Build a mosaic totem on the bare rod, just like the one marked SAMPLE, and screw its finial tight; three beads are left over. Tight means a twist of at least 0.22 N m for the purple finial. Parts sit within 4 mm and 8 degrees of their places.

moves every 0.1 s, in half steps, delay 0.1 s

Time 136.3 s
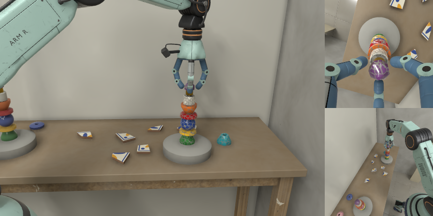C522 R523566471500600500489500599043t500470647i526515646m474515647e457493416

R500502500500398500500
R500500500500398500500
R500500500498400500500
R500500500498400500500
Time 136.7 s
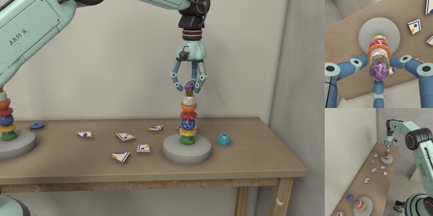C522 R523566471501600500422500563043t500470647i526515646m474515647e457493416

R500500500500398500500
R500500500500398500500
R500500500500400500500
R500500500500412500500
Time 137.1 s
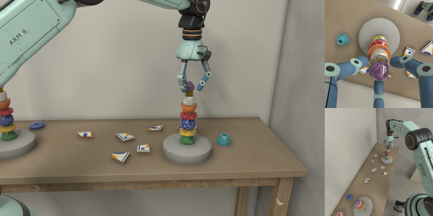C522 R523566471501600500400501491043t500470647i526515646m474515647e457493416

R500500500500432500500
R500500500500462500500
R500500500500488500500
hold
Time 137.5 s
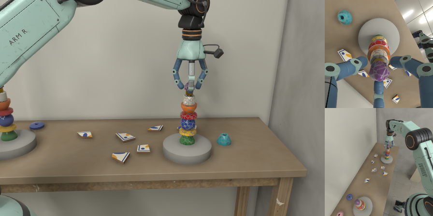C522 R523566471501600500413501451043t500470647i526515646m474515647e457493416

hold
R500500500500502500500t500506500i497498501m504498500
R500500500500504500500
R500500500500508500500t500506499i496498500m504498500
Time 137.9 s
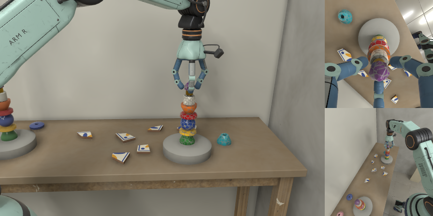C522 R523566471501600500412501452038t500475647i524514647m476514647e457493416

R500500500500514500500t500506500i495497500m504497500
R500500500500528500500t500506500i495497500m504497500
R500500500500548500500t500499500i495497500m502499500
R500500500500572500500t500503499i497499499m503498499
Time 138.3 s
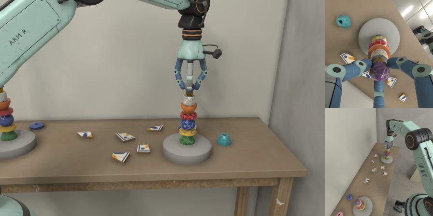C522 R523566471501600500404501473031t500478648i521512648m479513647e457493416

R500500500500592500500t500507497i492496497m507495497
R500500500502600500500t500511496i489495495m511492495
R500500500502600500500t500512495i486494493m513491493
R498500500500602500500
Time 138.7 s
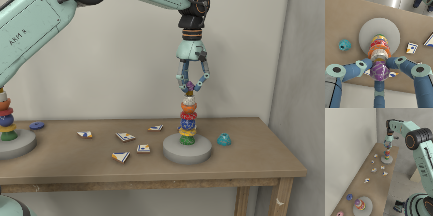C522 R523566471501600500410501544029t500479647i520511647m480512647e457493416

R500500502500602500500
R500500502502602500500t500510496m511491494
R500500502502600500500i486495494
R500500502500600500500
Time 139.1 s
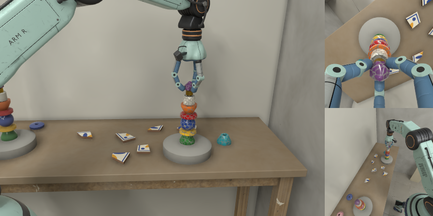C522 R523567471501600500467500594028t500479647i520510647m481512646e457493416

R500500502500600500500
R500500502502602500500
R502500501501602498500
R502500501502600500500
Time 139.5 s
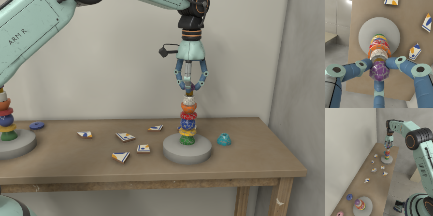C522 R523567471501600500542500591028t500479647i520510646m481512646e457493416

R502500501502602500500
R502500501500602500500
R502500501500600498500i486497494m510491494
R502500501501602498500
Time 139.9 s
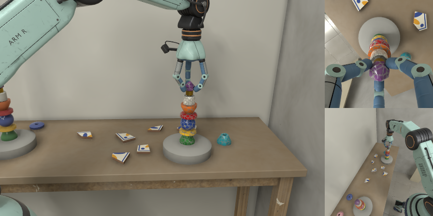C522 R523567471501600500593499536028t500479647i520510646m480512646e457493416

R504498499501602498500
R504498499502602500500
R504500499502602500500
R503500497500600498500
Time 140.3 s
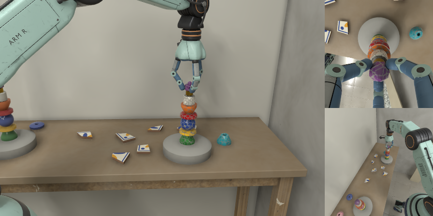C522 R523567472501600500591499459029t500479647i519511646m479511646e457493416

R503498497500600498500
R501500498500602498500
R501500498500602500500
R501498498500602500500
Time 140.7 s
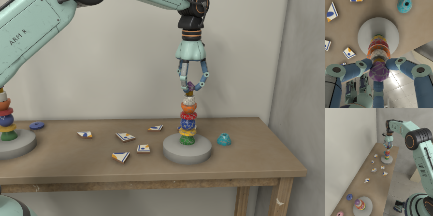C522 R523567472501600500537500407029t500479647i519511646m479511646e457493416

R501500498500600498500
R499500496500600498500i488495495
R500498498500598500500
R500498498500586500500
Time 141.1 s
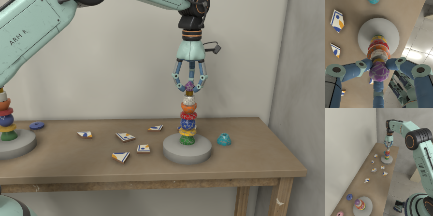C522 R523567471500600500463500407029t500479647i519511646m479511646e457493416

R500500498500568498500
R500500498500538498500
R498498499500514500500
hold
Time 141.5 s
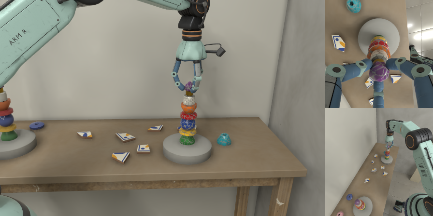C522 R523567471501600500434501424029t500479647i519511646m479511646e457493416

hold
R500498500500496500500t500508497i491496496m509494496
R500498500500488500500t500503499i497499499m503498499
R498498499498472500500t500499500i501500500m499500500
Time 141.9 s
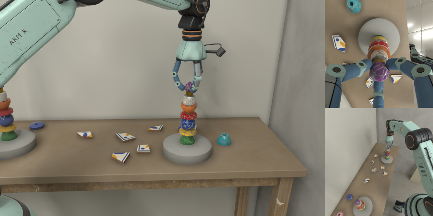C522 R524567471501600500437501422029t500479647i519512646m478511646e457493416

R498500499498452500500t500497500i503501500m498502500
R498500500500428500500t500495500i505502500m496503500
R498500500500408500500t500493499i506503500m495505500
R498500499498400500500i504502500m498502500
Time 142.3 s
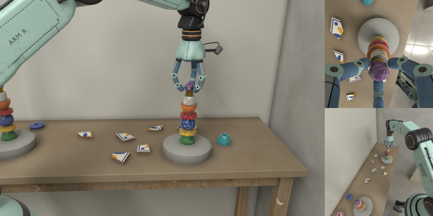C522 R523567471501600500484500401039t500473647i523513647m475514647e457493416

R498500500498398500500t500497500
R500500500500398500500
R500500500500398500500
R500500500498398500500
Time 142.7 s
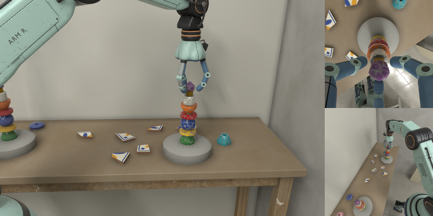C522 R523567471502600500558499419043t500470647i525515647m474515647e456492416

R500500500498398500500
R500500500500400500500
R500500500500398500500
R500500500498398500500
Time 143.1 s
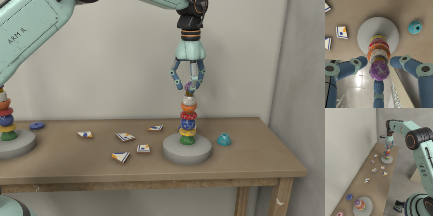C522 R523567471502600501599498483043t500470647i525515647m474515647e456492415

R500500500498398500500
R500500500499398502500
R500500500498400500500
R502500500500400500500
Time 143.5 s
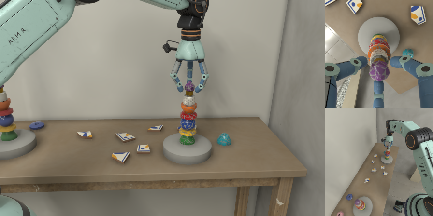C522 R523567471502600500582498557043t500470647i525515647m474515647e456492416

R500500500500398500500
R500500500498398500500
R500500500498398500500
R500500500500398500500
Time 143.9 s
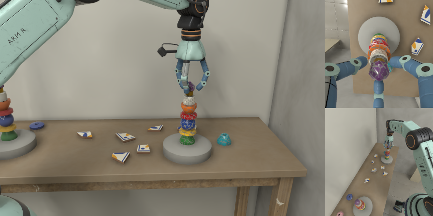C522 R523567471501600501518499598043t500470647i525515647m474515647e457492416

R500500500500398500500
R500500500498398500500
R500500500498400500500
R500500500498398500500
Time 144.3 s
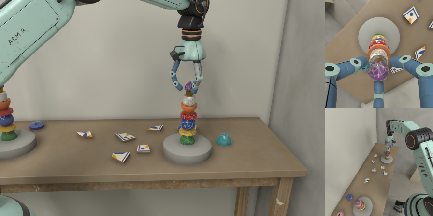C522 R523567471501600501444500583043t500470647i525515647m474515647e457492416

R500500500500398500500
R500500500500398500500
R500500500498400500500
R500500500498398500500
